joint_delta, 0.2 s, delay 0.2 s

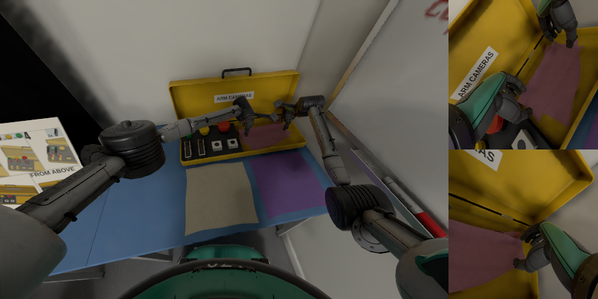R joints 42 15 -8 68 11 -64 10, 668 -290 826, 3 0 -100, 99 -13 3, 46, tips 15 17 125, 21 77 125, 4 79 125, -12 78 122, -28 79 109. L joints 74 -3 -86 48 43 -50 47, 627 -110 824, 2 -1 -100, -95 30 -2, 40, tips 15 -20 124, 21 -74 125, 4 -74 125, -12 -75 121, -27 -77 109. Torso joints 268. Base. Head 0 46. Camera 123 0 1315, 62 0 -78, 0 -100 0

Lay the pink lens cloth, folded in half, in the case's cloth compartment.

R502502499495507493492480t501519496i500488499m500493498r500497500l500498500 L499491502488507488498501t500500500i500500500m500500500r500500500l500500500 B500500500
